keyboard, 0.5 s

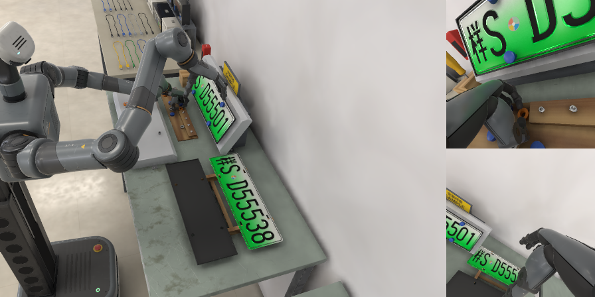R 2 721 1020, 0 100 0, 97 0 24, 96, tips 17 -13 122, 29 106 123, 6 107 125, -18 107 121. L -114 1199 1537, 14 98 -12, -66 0 -75, 7, tips 18 -29 107, 25 -61 109, 6 -44 68, -13 -41 61. Base. Camera 1209, 6 69 72, 100 -9 0

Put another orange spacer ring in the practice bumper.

L> a13 r36 s4 x7 thumb 0 -2 -1 index 0 2 0 middle 0 0 -2 ring 0 0 -1
